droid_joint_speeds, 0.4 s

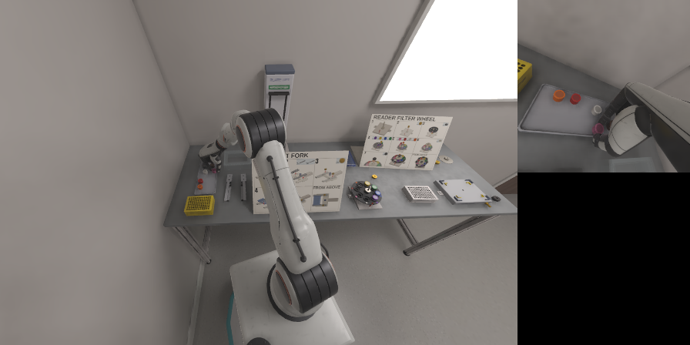R joints -5 43 87 41 41 -99, 730 177 28, 0 0 -100, 59 81 0, 11, tips 21 39 177, 23 80 179, 9 63 94, -14 59 83, -31 58 75. Torso joints 503. Base. Camera 17 133 766, 62 -20 -76, -31 -95 0

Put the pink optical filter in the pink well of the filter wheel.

[0.02, -0.20, 0.02, -0.23, 0.24, 0.04, 1.00, 0.000, 0.000, 0.000, 0.000, 0.000, 0.000, 0.000, 0.002, 0.002, 0.000, 0.000, 0.000, 0.000, 0.000, 0.000, 0.000, 0.000, 0.000, 0.000]
